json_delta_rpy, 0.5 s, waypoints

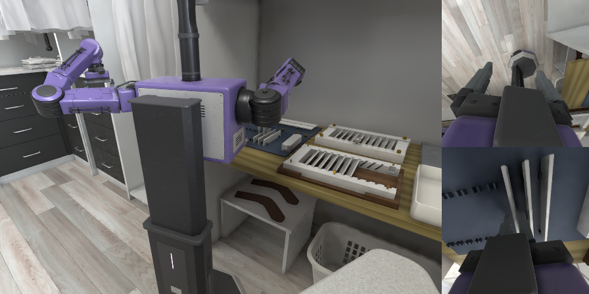R 606 -116 44, 0 -1 -100, -29 -96 0, 19. L 147 535 290, 0 0 -100, 77 -64 0, 94. Base. Camera -672 -415 528, 84 37 -40, 39 -92 -2

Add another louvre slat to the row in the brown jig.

{"right": {"position": {"x": 0.2, "y": 0.4, "z": 0.0}, "grip": 0.00}, "left": {"position": {"x": 0.0, "y": -0.1, "z": 0.0}}, "base": {"forward": 0.1, "left": 0.0, "turn_left": 0.0}}
